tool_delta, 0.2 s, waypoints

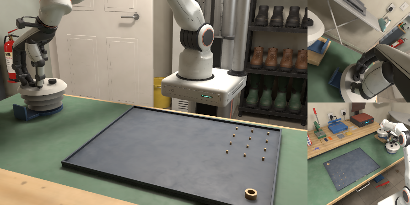R -401 322 1019, 1 100 -1, -82 1 57, 41, tips 21 36 176, 33 98 177, 9 98 177, -14 58 89, -31 56 81. Base. Camera 1263, 0 36 93, 100 0 0

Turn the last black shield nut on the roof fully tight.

R500500500500500498497t500503500i500501500m500501500r500500503l500500502
